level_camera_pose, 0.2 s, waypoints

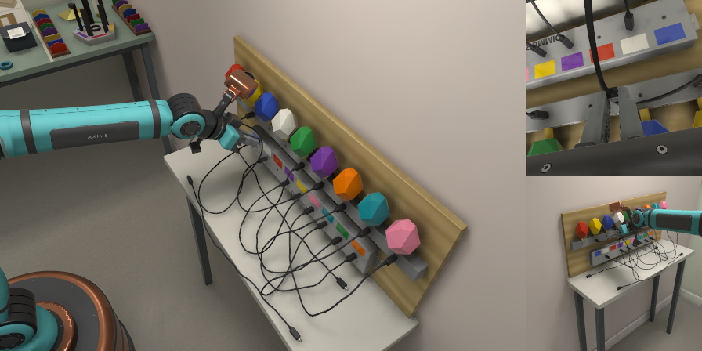R -28 733 830, 68 64 36, -47 0 88, 11. Camera 1761, 0 72 69, 100 0 0
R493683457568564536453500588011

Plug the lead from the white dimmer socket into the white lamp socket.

R504684451567562541447500585000
